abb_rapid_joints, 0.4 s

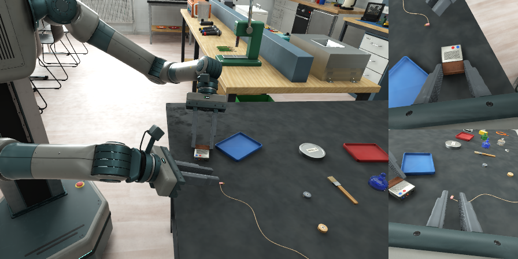R joints 54 -17 -43 47 -115 45 -45, 742 346 41, 27 86 -44, 95 -30 0, 23. L joints 13 51 4 101 -102 78 -35, 607 442 19, 47 -47 -74, -70 -72 1, 45. Torso joints 663. Camera 1070 -23 498, -62 57 -54, 65 76 5
T_ROB_R: MoveAbsJ [54.0,-16.6,-42.5,47.2,-115.1,44.8,-44.6], vmax, fine, tool0;
T_ROB_R: g_MoveTo 23.0;
T_ROB_L: MoveAbsJ [13.0,50.9,3.5,100.9,-101.8,78.3,-34.9], vmax, fine, tool0;
T_ROB_L: g_MoveTo 45.1;
Set_torso [663.4];

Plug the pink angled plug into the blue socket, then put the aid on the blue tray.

T_ROB_R: MoveAbsJ [53.5,-15.8,-52.7,53.2,-130.6,36.1,-18.1], vmax, fine, tool0;
T_ROB_R: g_MoveTo 18.8;
T_ROB_L: g_MoveTo 35.4;
